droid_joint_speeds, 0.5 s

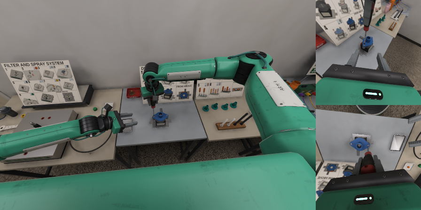R joints 86 21 -99 100 -96 80 -116, 544 -16 1100, 1 0 -100, -26 97 0, 33. L joints 53 62 -89 127 -141 17 20, 461 103 1070, 38 -78 -50, -89 -45 2, 55. Torso joints 839. Base. Head -5 53. Camera 130 -5 1621, 60 -6 -80, -9 -100 0

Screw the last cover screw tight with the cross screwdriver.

[-0.03, 0.00, 0.01, -0.01, -0.03, 0.00, 0.37, 1.00, 0.00, 0.00, 0.00, 0.00, 0.00, 0.00, 0.00, 0.50, 0.000, 0.000, 0.000, 0.000, 0.00, 0.00]
